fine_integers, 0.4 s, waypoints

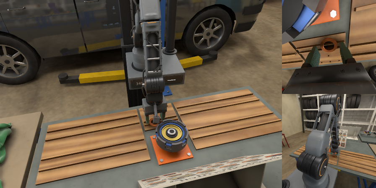R 407 -6 41, 0 0 -100, 10 -100 0, 59. Base. Camera 989 -102 673, -77 5 -64, 11 99 -5
40662,-623,4094,-31358,-1505,-75,5871,0,0,0

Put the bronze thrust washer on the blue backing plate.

40628,-570,2394,-31367,-1507,-54,5871,18,0,-2
